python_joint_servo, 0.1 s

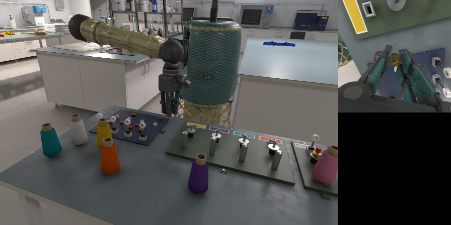R joints 114 50 72 125 103 83 23, 592 -163 99, 0 -1 -100, 74 -67 0, 20. Torso joints 526. Camera 1363 -63 455, -90 -12 -43, -14 99 3
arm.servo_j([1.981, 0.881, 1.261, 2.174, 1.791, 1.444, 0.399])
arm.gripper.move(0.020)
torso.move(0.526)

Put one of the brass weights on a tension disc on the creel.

arm.servo_j([1.971, 0.780, 1.284, 2.105, 1.814, 1.433, 0.430])
arm.gripper.move(0.010)
torso.move(0.525)
